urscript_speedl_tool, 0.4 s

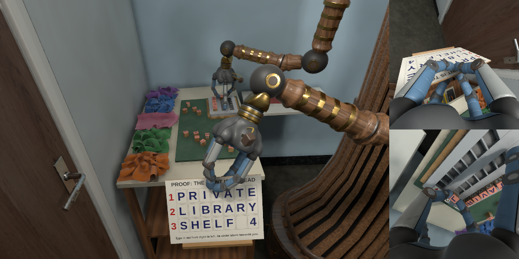R 111 640 1304, -11 99 12, -99 -11 -2, 19, tips 0 -18 179, 137 0 165, 0 20 179, -138 0 165. L 12 456 432, -50 76 -41, -61 -65 -46, 4, tips 0 12 175, 11 0 175, 0 -12 176, -11 -1 176. Base. Camera 1484, -5 55 83, 100 8 0

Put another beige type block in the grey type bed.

speedl(in_tool([-0.015, 0.008, 0.020, 0.23, 0.28, 0.01]), a=5) # right
rq_move(251) # right
set_thumb([0.000, 0.000, 0.000]) # right
set_index([0.000, 0.000, 0.000]) # right
set_middle([0.000, 0.000, 0.000]) # right
set_ring([0.000, 0.000, 0.000]) # right
speedl(in_tool([-0.003, -0.001, -0.002, 0.00, 0.00, 0.00]), a=5) # left
rq_move(255) # left
set_thumb([0.000, 0.000, 0.000]) # left
set_index([0.000, 0.000, 0.000]) # left
set_middle([0.000, 0.000, 0.000]) # left
set_ring([0.000, 0.000, 0.000]) # left
set_base([0.000, 0.000, 0.000])
